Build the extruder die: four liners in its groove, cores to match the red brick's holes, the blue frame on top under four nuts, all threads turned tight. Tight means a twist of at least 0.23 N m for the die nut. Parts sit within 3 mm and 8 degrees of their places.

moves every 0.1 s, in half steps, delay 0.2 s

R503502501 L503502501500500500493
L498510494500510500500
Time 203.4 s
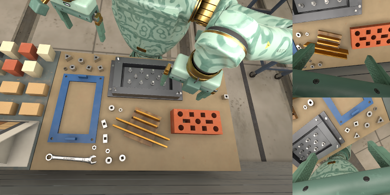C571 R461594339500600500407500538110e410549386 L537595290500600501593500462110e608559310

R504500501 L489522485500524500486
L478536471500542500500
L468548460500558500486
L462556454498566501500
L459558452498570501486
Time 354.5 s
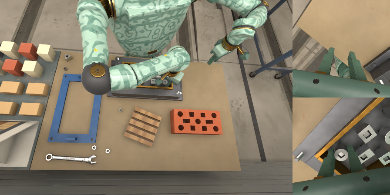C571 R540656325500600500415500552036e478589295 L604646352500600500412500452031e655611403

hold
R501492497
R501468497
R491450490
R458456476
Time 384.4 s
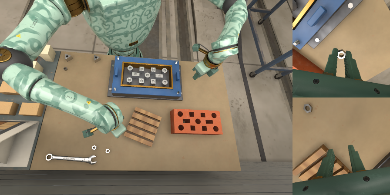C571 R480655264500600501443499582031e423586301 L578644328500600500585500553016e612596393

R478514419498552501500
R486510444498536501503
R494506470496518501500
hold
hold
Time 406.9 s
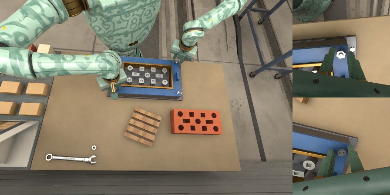C571 R479653313500600500409500457028e412581305 L558653354500600500594500466028e616587400

R504502501500500500494 L504502499498500501493
hold
R504502501500520500494 L504502499500516500500
R504502501500562500500e479504507 L504502499500550500504e493514485
R504502501500596500500 L506502498500576500500
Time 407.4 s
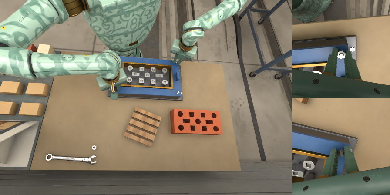C571 R479653313500600500409500459016e412581306 L558653354500600500593500464016e616587400

R504502501500606500500 L506502498500584500500
R504502501500608500500 L506502498500586500500
R506502500500608500500 L506502498500586500500
R506502500500608500500 L506504498500586500500
R506502500500608500500 L506504498500584500500
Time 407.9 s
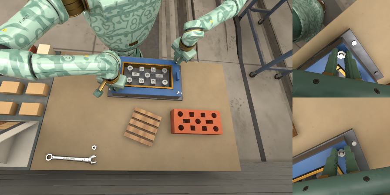C571 R479653313500600500411500545016e411584305 L558653354500600500546500411016e617594401

R506502500500608500500 L506504498500584500500
R508502499500608500500 L506504498500586500500
R508502499500610500500 L506504498499586498500
R508502499500610500500e480512509 L506504498499584498500
R508502498498608501500 L506504498500584500500
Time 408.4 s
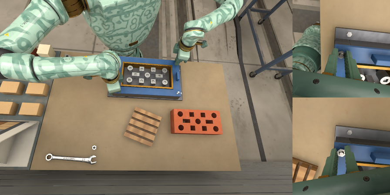C571 R478653314499600500490499599016e410589305 L558653354500600500468500405016e616599401

R508502498498608501500 L506504498500586500500e489524485
R508502498497608499500 L506504498500586500500
R508502498497608499500 L506504498500586500500
R507502496498608501500 L506504498500586500500
R507502496498608501500 L506504498500584500500
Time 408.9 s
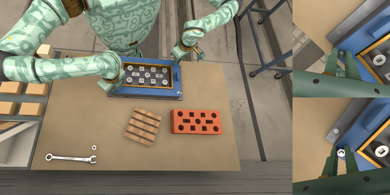C571 R479653314500600501579500562016e410593305 L558653354500600500410500457016e615606402

R507502496498608501500 L506504498500584500500
R505502496498610501500 L506504498500586500500
R505502496498610501500 L506504498499586498500e486524483
R505502496498608501500e476512510 L506504498499584498500
R503502497498608501500 L506504498500584500500
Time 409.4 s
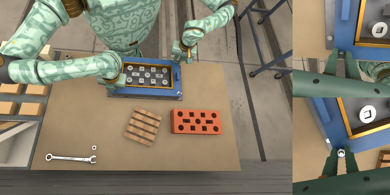C571 R479653314500600501594500466016e410599306 L558653354500600500406499535016e614613402

R503502497498608501500 L506504498500586500500
R503502497500608500500 L506504498499586498500
R501502497501608502500 L506504498499586498500
R501502497501588502500 L506504498500568500500
R501502497501546502500 L506504498500534500500
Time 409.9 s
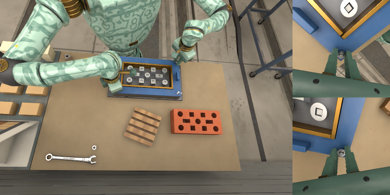C571 R479653314500600500522500402016e410603306 L558653354500600500461499592016e611620402

hold
hold
L504504499500500500500
hold
hold
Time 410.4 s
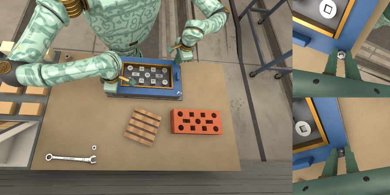C571 R479653314500600500492500400016e410605306 L558653354500600501483499599016e611621402

hold
L504504499500500500500
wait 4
R502502499498500501512 L504504499500500500512
hold
R502502499501500502500
hold
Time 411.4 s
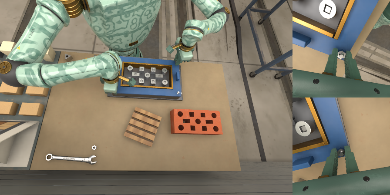C571 R479653314500600500492500400028e410604306 L558653354500600500484499599028e611621402

R504502499500478500500 L504502499500476500500
R504502499500438500500 L504502499500436500500
R502502499500408500500 L504502499498408501500
R504502499500400500500 L504504499498400501500
R504500499500400500500 L504504499501400502500e503468484
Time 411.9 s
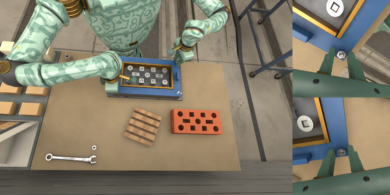C571 R479653314500600500522500402028e410602306 L558653354500600500454500589028e613617402

R504500499500398500500 L504502499501400502500
R502502499502398499500 L504502499501398502500
R504502499500400500500 L504502499498398501500
R504502499500400500500 L502502499500400500500
R504502499500398500500 L502502499501400502500e496470482
